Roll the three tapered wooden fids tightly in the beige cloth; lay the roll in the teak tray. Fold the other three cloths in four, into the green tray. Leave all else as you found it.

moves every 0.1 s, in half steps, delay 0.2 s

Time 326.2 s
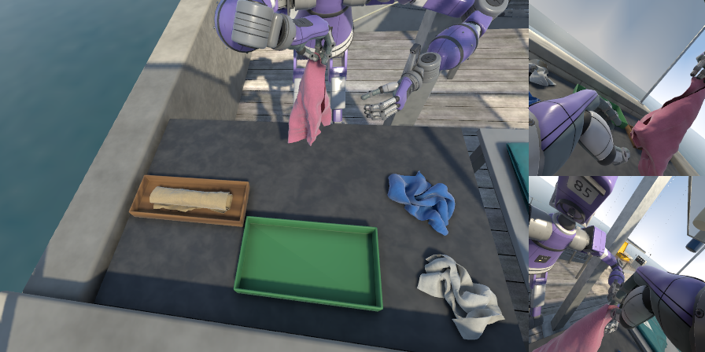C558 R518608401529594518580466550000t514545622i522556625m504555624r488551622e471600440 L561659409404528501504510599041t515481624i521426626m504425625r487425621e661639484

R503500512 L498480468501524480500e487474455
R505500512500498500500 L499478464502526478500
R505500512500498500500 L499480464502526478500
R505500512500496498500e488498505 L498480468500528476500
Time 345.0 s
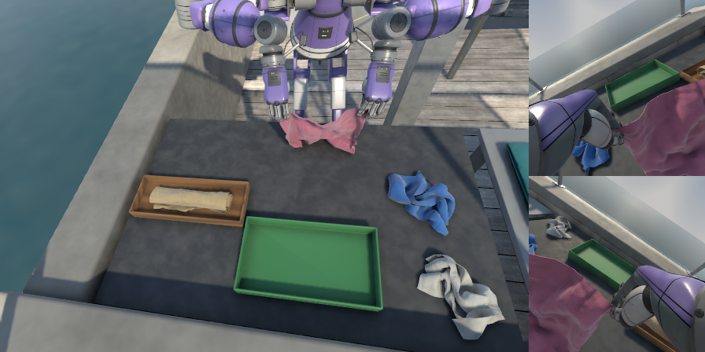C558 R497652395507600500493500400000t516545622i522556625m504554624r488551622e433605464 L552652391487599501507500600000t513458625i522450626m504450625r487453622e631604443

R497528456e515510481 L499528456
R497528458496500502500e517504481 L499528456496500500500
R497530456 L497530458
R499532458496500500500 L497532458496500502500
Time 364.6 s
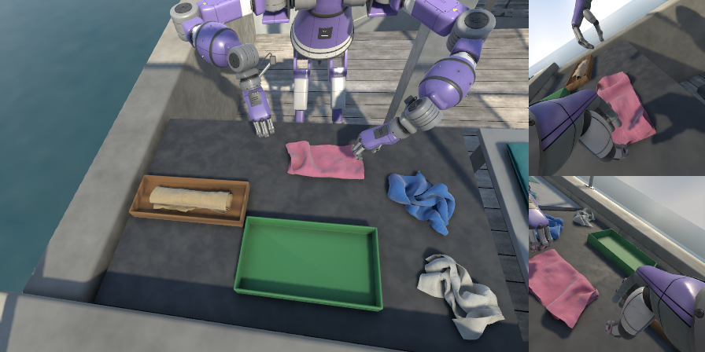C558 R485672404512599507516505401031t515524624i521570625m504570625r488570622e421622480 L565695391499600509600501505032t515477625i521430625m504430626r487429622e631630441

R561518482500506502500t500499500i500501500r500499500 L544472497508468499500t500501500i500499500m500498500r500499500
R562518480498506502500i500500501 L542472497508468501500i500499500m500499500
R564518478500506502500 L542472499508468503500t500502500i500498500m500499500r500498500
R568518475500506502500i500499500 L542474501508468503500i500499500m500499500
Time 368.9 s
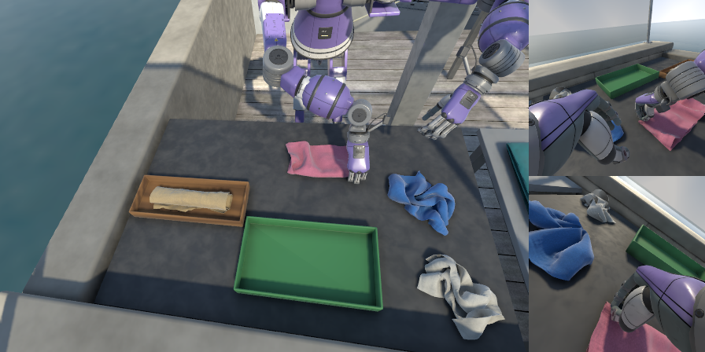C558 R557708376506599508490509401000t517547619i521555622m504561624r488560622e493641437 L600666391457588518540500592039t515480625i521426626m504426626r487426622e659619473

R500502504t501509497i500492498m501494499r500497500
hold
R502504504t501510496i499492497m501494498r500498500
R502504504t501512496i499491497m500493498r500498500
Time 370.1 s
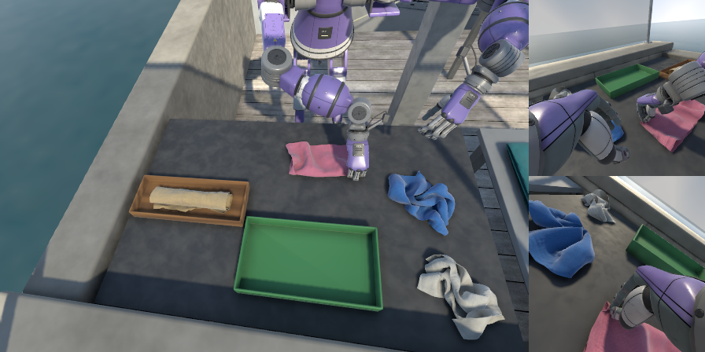C558 R557708378506599508490509401000t516546621i521554625m504556625r488552622e492641437 L600666391457588518540500592039t515480625i521426626m504426626r487426622e659619473

Rm501493497
R500502500i498488495
Ri498487495r500499500
hold
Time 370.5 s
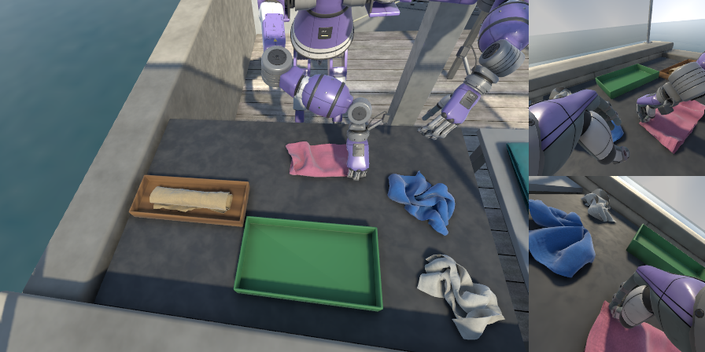C558 R557708378506599508490509401000t515548620i522554625m504552623r488551622e492641437 L600666391457588518540500592039t515480625i521426626m504426626r487426622e659619473

Rt500494504i500497501m500499502r500496500
Ri499496500
Rt500496503i499495499m500498501
Rt500502501i499493498m500496500
Rt500504500m500495500
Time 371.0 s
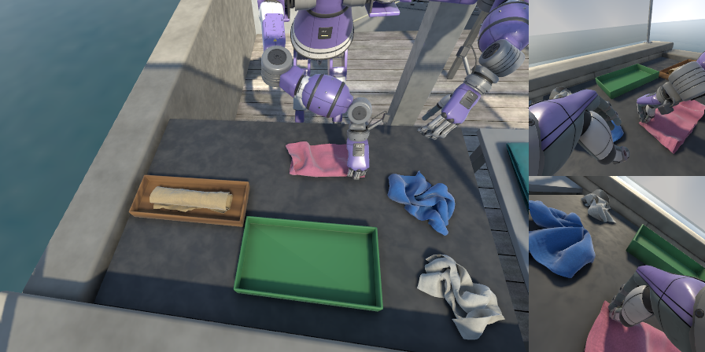C558 R557708378506599508490509401000t515543624i521553626m504552625r488548622e492641437 L600666391457588518540500592039t515480625i521426626m504426626r487426622e659619473

Rt500505500
Rt501508497i499494498m500498499
Rt502518493i499488496m500496497
R500500500t503523491i498485494m500493496
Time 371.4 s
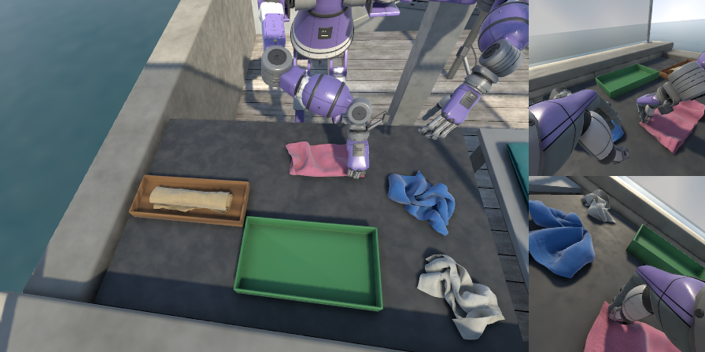C558 R557708378506599508490509401000t514542625i521551626m504548626r488547622e492641437 L600666391457588518540500592039t515480625i521426626m504426626r487426622e659619473

R500496500t502515495i499490496m500497498r500503500 L498500500
R498488500t502504498i500500499m500501499r500504500 L496500500
R496478500t502492499i501507500m500509500r500508500 L494500500
R490470501500498500500t501498499i500502500m500503500r500504500 L490500499
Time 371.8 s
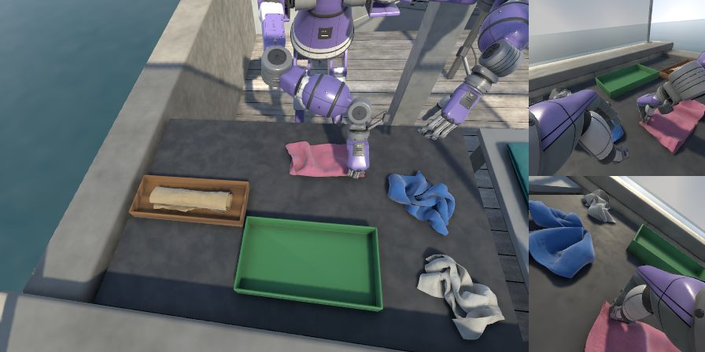C558 R557707378506599508490509401000t513544625i520551626m503548625r488548622e492641437 L600666391457588518540500592039t515480625i521426626m504426626r487426622e659619473

R478460502496488500500t501493500i500506500m500507501r500507500 L482500499
R466454504494478500500t500497500i500502499m500502500r500503500 L476500496500502498500
R455454507492472499500t500492500i500507499m500508500r500508500 L474500494
R453462509492468499500t500498500i500502500m500503500r500502500e425472507 L474500492498502498500
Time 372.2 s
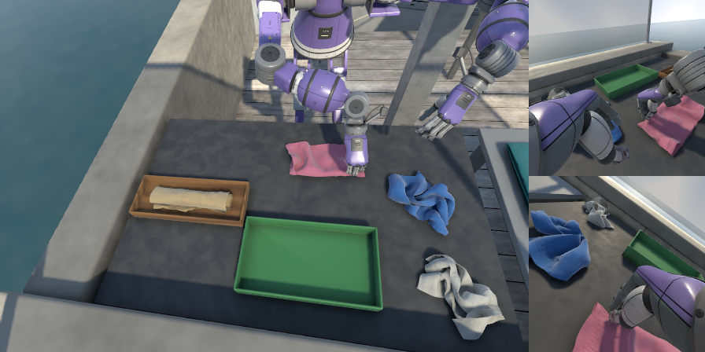C558 R553700378506600506496507400001t515539624i521555626m504555625r488555622e488638436 L597667391457589519540500592039t515480625i521426626m504426626r487426622e659619472

R455466507492468499500t500494500i500507500m500507500r500506500 L476500492
R455470507492468499500t500497500i500503500m500503500r500503500 L478500492
R455476507492468497500t500495500i500504500m500504500r500505500 L478500492498502498500
R453478507492466497500 L479500490
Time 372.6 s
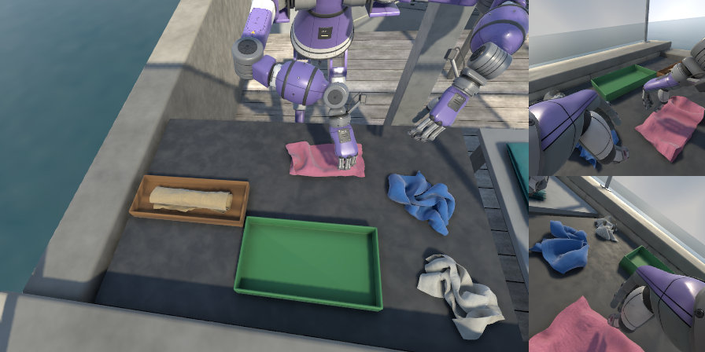C558 R544692380505600501519500402013t515533624i521561625m504561625r488561622e472632438 L592666390459589519541500591039t515480625i521426626m504426626r487426622e657619468

R451480507492466499500i500503500m500502500r500503500 L476498492500502498500
R451484507492468499500t500498500i500503500m500502500r500502500 L476500492500502498500
R449492508492468497500 L476500492
R447498508494468498500t500498500i500502500m500502500r500502500e446488532 L476500494498502500500
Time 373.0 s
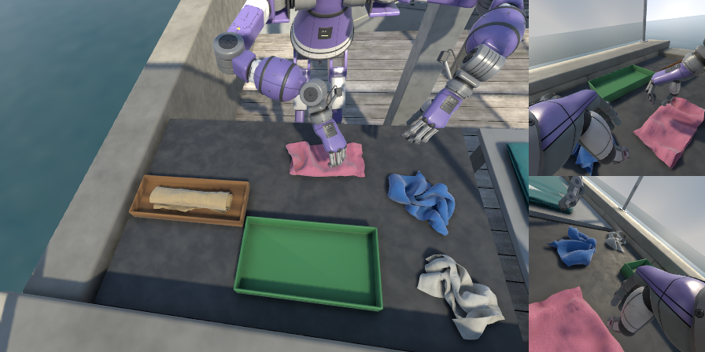C558 R534687381506600496542494410020t515530624i521564625m504564625r488565622e458630443 L587666388460590519543500590039t515480625i521426626m504426626r487426622e655618465

R443500508494468496500r500501500e450490533 L476500494
R445500508492468495500t500498500i500501500m500502500r500502500e451494535 L474500494500502498500
R443502510492466493500r500501500e453502537 L474500492500502498500
R443500508492468493500t501498500i500501500r500501500e459506535 L476498492
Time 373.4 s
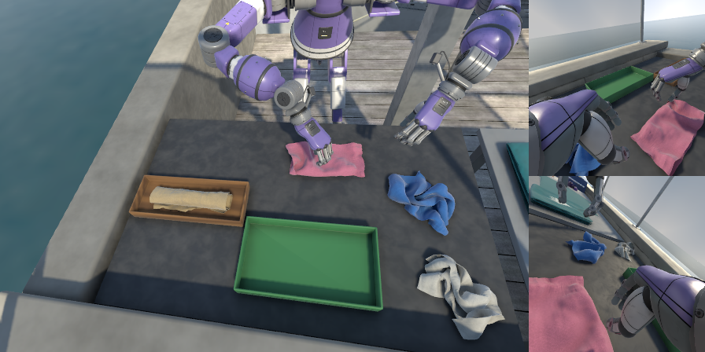C558 R522686383510599492562488423024t515528624i521566625m503566625r488567622e446628450 L582667387461590519544501590039t515480625i521426626m504426626r487426622e653617462

R443502506492468493500e466516534 L476500494500502500500
R441504506493468491500i500502500m501501500r500501500e470528534 L476500494
R441506508493468489500t500499500i500501500 L476500494500502500500
R441504508493468489500i500501500m500501500r500501500 L476500494
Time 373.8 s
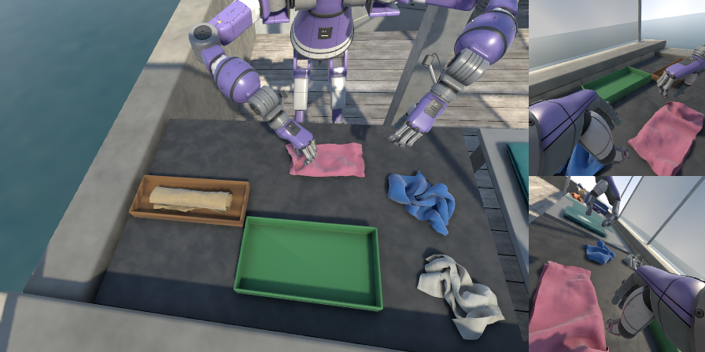C558 R510687385517598490578480440027t515526624i521567625m504567625r487568622e437629458 L576666385462590519545500589039t515480625i521426626m504426626r487426622e650617458

R439504508493468489500m500501500 L476500494498502500500e485490483
R441506508495468490500t500499500i500501500r500501500 L478500494498502500500
R439508510495468490500 L476500496500502498500
R443508508493470489500 L478502496500502498500
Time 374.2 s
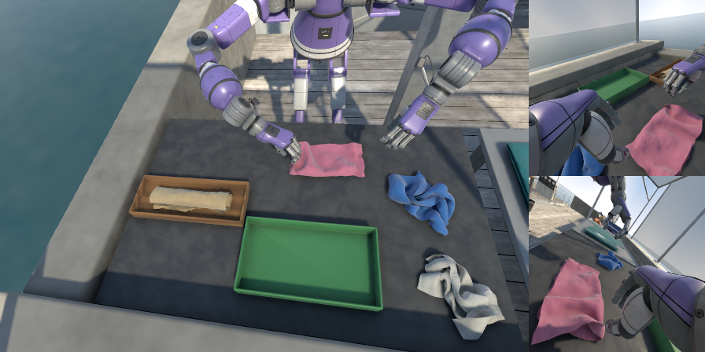C558 R499687386526596489586472458028t515525624i521569625m504568625r487569622e433637464 L572666384462591519546500589039t515480625i521426626m504426626r487426622e647616455

R456508505495478492500 L484502497500502500500
R472506502498484494500 L490500497
R488502501
L498500500
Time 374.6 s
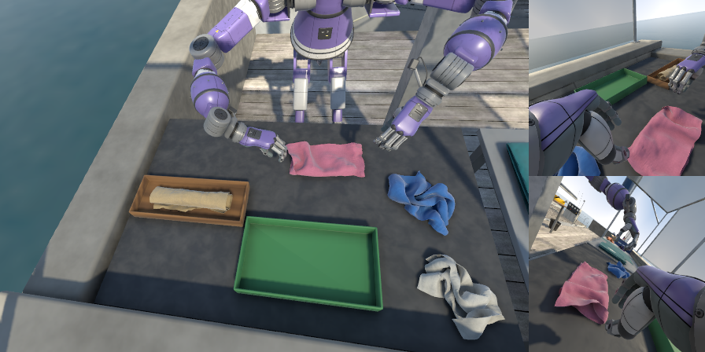C558 R487689388536593491591463479029t515525624i521569625m504569625r487570622e433643465 L567666384463591520548500588039t515480625i521426626m504426626r487426622e645615452

R500500500
hold
Rm500501500
R504500498500498502500
R510500499500498504500
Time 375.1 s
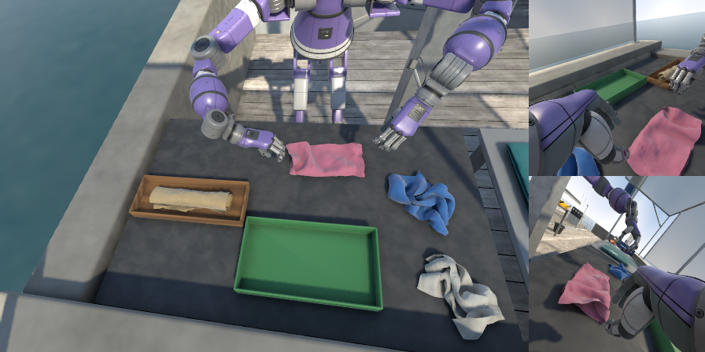C558 R486689388537593493591462481029t515525624i521569625m504569625r487570622e434643464 L567666383463591520548500588039t515480625i521426626m504426626r487426622e644615452

R512502497500498504500e505490492
R512502497500498504500
R512502499500498504500t500499500i500501500r500501500
R512504499502496504500
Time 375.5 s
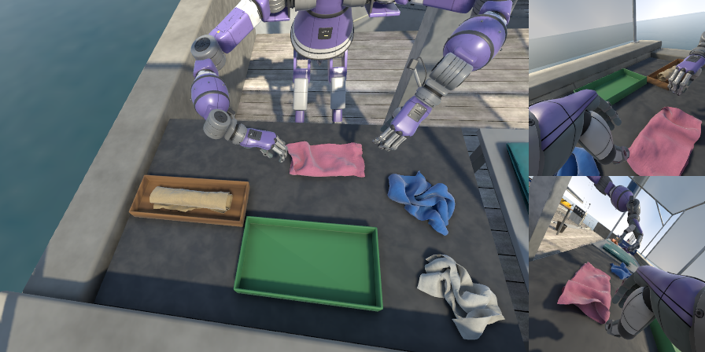C558 R488689388535594493592465483030t515525624i521569625m504570625r487570622e435642463 L567666383463591520548500588039t515480625i521426626m504426626r487426622e644615452

R512502499
R512502499502498504500
R512504499500498504500
R512504497500498504500
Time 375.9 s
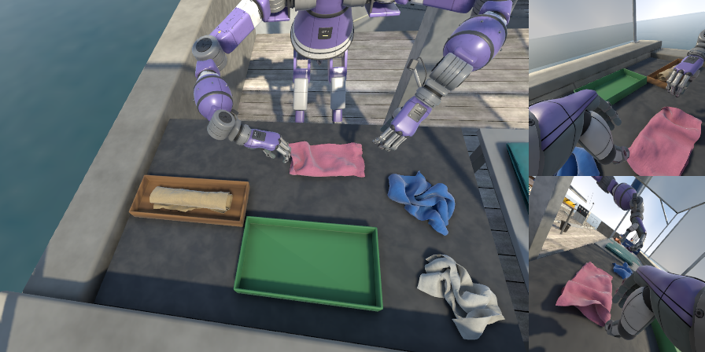C558 R491690388532594494593467484031t515524624i521570625m504570625r487571622e436642461 L567666383463591520548500588039t515480625i521426626m504426626r487426622e644615452

R510504497500496504500
R510502497
R510504499502498504500
R510506501502498504500
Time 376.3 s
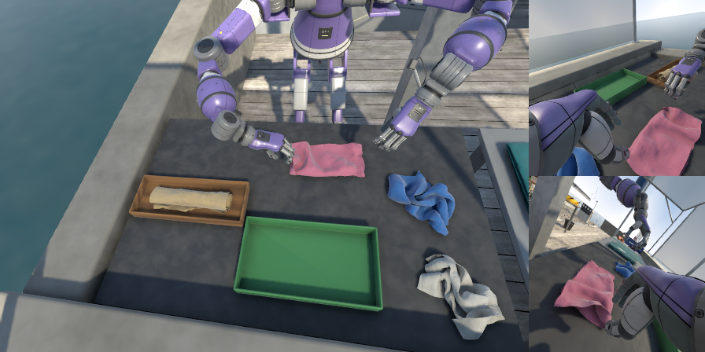C558 R493690387530595495594470486031t515524624i521570625m504570625r487571622e438641459 L567666383463591520548500588039t515480625i521426626m504426626r487426622e644615452

R510506499500498504500
R510508499500498504500
R510508499502498504500
R510508499502498504500
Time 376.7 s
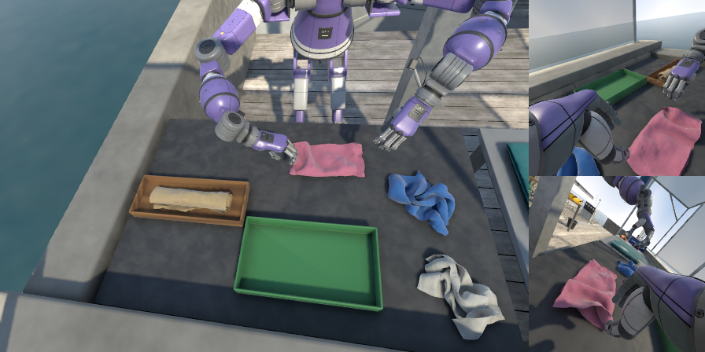C558 R495692387527596496595473488031t515524624i521570625m504570625r487571622e439641458 L567666383463591520548500588039t515480625i521426626m504426626r487426622e644615452

R510506499500498504500
R510506499500498504500
R508508501
R506510500500500502500
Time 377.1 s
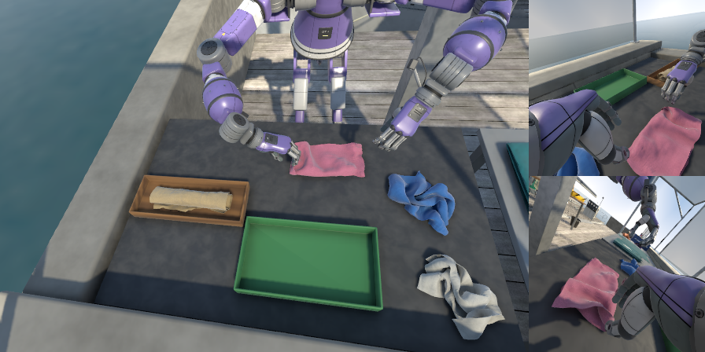C558 R497693387524597497596475489031t515524624i521570625m504570625r487571622e441642456 L567666383463591520548500588039t515480625i521426626m504426626r487426622e644615452

R506510500500498504500
R506510498
R506510498500500504500
R506510500
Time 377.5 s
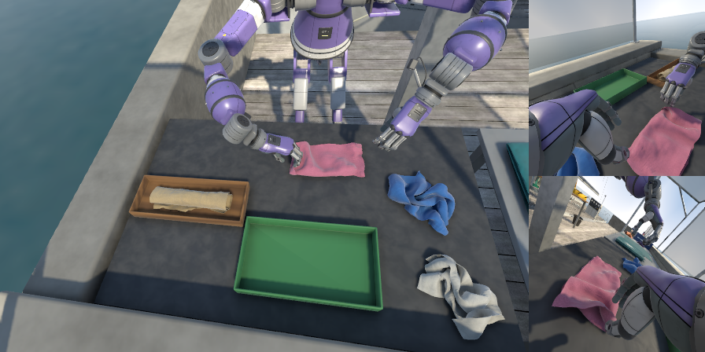C558 R498695387522598497597478490031t515524624i521570625m504570625r487571622e442642456 L567666383463591520548500588039t515480625i521426626m504426626r487426622e644615452

R506510500502498502500
R506510500502498502500
R504510498
R502512500500500502500
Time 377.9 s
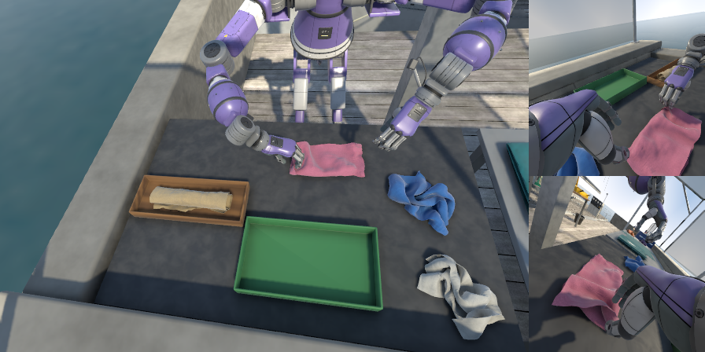C558 R500698387520598498597480490031t515524624i521570625m504570625r487571622e443643455 L567666383463591520548500588039t515480625i521426626m504426626r487426622e644615452

R502512500
R502512500500500502500
R502512500
R502512500500500502500
